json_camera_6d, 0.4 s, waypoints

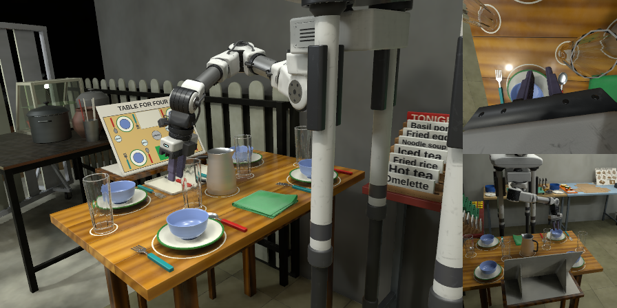R -161 61 1045, -16 91 38, 52 -25 81, 25. Base. Camera 1216, -5 -96 -27
{"arm": {"position": [-0.161, 0.061, 1.045], "rotation": [-0.836, -0.329, 0.438, 0.525, -0.248, 0.814], "gripper": 0.025}, "base": [0.000, 0.000, 0.000]}

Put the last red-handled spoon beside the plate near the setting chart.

{"arm": {"position": [-0.250, -0.012, 1.048], "rotation": [-0.978, -0.168, -0.126, -0.080, -0.259, 0.963], "gripper": 0.025}, "base": [0.000, 0.000, 0.000]}
